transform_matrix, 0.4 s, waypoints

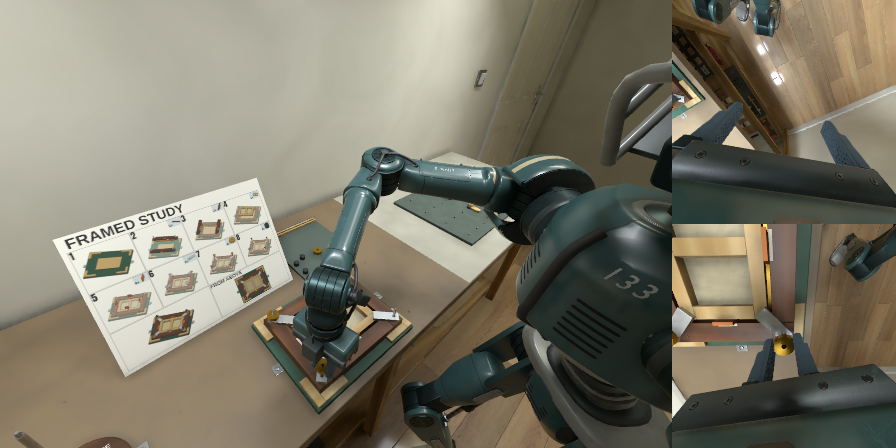R 463 -19 881, 0 0 -100, -80 60 0, 26. L 349 290 1057, 0 0 -100, 0 100 0, 110. Base. Camera 482 296 1432, -6 -82 -57, -100 3 6
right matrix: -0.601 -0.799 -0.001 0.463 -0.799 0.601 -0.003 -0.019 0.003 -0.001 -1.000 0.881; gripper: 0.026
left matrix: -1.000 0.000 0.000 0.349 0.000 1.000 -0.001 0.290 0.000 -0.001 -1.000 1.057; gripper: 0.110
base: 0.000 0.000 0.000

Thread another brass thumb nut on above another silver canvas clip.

right matrix: -0.608 -0.794 0.005 0.463 -0.794 0.608 -0.008 -0.019 0.003 -0.009 -1.000 0.870; gripper: 0.015
left matrix: -1.000 0.001 0.000 0.349 0.001 1.000 -0.001 0.290 0.000 -0.001 -1.000 1.057
